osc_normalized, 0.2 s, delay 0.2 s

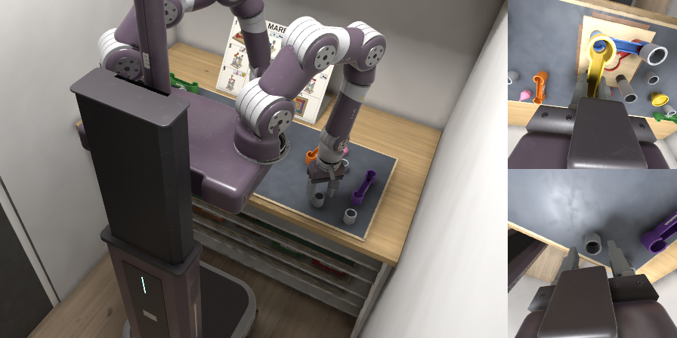R 269 -310 66, -1 1 -100, 66 -75 -1, 56. L 332 -60 163, 0 0 -100, 0 100 0, 20. Base. Camera -679 -491 1111, 64 27 -72, 45 -89 6

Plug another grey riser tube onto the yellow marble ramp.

[-0.003, 0.001, -0.012, 0.000, 0.000, 0.000, -0.19, 0.000, 0.001, -0.043, 0.000, 0.000, 0.000, 1.00, 0.000, 0.000, 0.000]
